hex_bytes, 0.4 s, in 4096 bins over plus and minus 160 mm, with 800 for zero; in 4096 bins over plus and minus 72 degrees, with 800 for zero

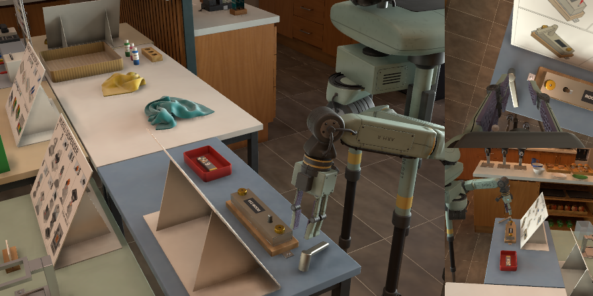R 162 716 938, -18 97 -18, -69 1 72, 38. Base. Camera 1621, -2 47 88, 100 4 0

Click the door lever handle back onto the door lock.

7C97488F082C852769AED800800800
